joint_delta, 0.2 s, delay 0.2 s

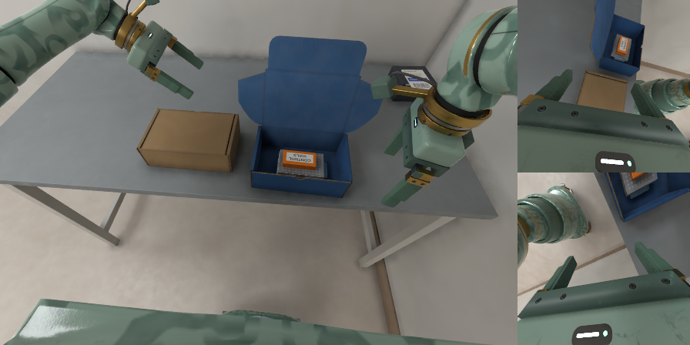R joints 92 55 -79 126 132 -115 35, 385 -204 217, -2 7 -100, 97 -26 -4, 106. L joints 87 40 -74 61 152 -92 -45, 607 201 232, 2 -75 -66, -100 -3 1, 107. Torso joints 320. Base. Camera 143 7 544, 56 5 -83, 9 -100 0

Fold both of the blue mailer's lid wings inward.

R499499500497500499498499 L500498500496500499499500 B488517451
